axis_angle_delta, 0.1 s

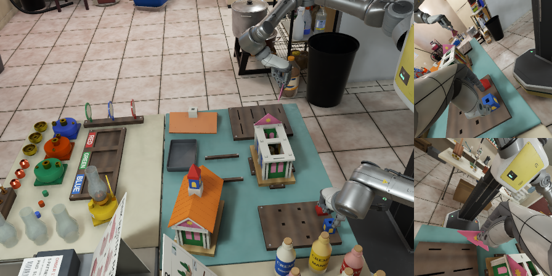R 494 -260 197, -11 5 -99, -89 43 12, 0, tips 18 46 133, 18 59 135, 7 49 68, -12 47 60. L 460 322 78, 0 0 -100, 0 100 0, 22, tips 14 -24 134, 16 -77 135, 7 -47 80, -11 -44 71. Base. Camera 843 1014 1008, -2 -77 -64, -100 6 -5

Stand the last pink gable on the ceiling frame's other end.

right position: 1.2 5.2 1.9; rotation: 0.02 0.05 -1.00 9.5; thumb: 0.4 3.8 -2.3; index: 0.9 -4.1 -2.7; middle: 0.0 0.0 0.0; ring: 0.0 0.0 0.0
left position: 0.0 0.0 0.0; rotation: -0.74 -0.67 0.09 0.1; gripper: 2.2; thumb: 0.1 -0.1 0.0; index: 0.0 0.0 0.0; middle: 0.0 0.0 0.0; ring: 0.0 0.0 0.0
base: 0.0 0.0 0.0
